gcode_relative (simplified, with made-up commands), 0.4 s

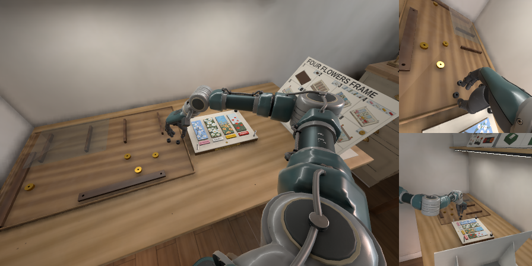R 544 -265 62, -1 0 -100, 83 55 0, 30, tips 15 24 124, 24 69 125, 7 69 126, -10 40 66, -21 39 60. Base. Head -38 46. Camera 116 -54 560, 55 -42 -72, -61 -79 0

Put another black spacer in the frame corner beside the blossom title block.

G91 G1 X0.0 Y3.6 Z-8.3 A0.0 B0.0 C0.0 S30.4
